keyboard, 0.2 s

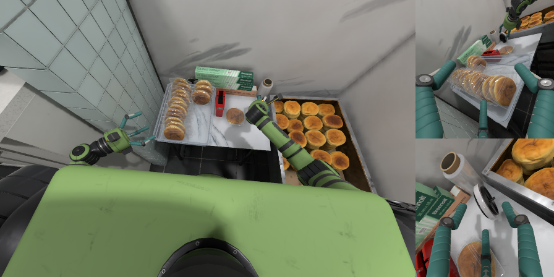R 274 608 451, 39 64 66, 86 0 -50, 68. L -237 497 272, 81 11 57, 58 0 -82, 102. Camera 696, 0 92 40, 100 0 0

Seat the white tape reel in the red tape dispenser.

R> d6 f11 w9
